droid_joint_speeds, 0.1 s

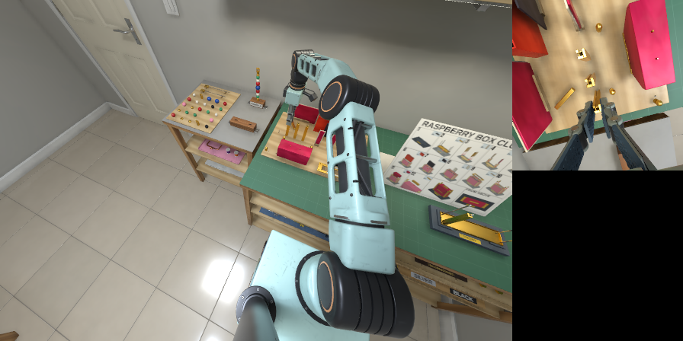R joints -17 68 20 42 -20 72 -59, 659 276 117, 0 0 -100, -100 1 0, 13. Torso joints 399. Base. Camera -18 163 720, 48 21 -85, 40 -91 0

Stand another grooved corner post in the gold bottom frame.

[0.00, -0.07, 0.01, 0.00, 0.01, 0.07, 0.00, 1.00, 0.001, 0.000, 0.000, 0.00]
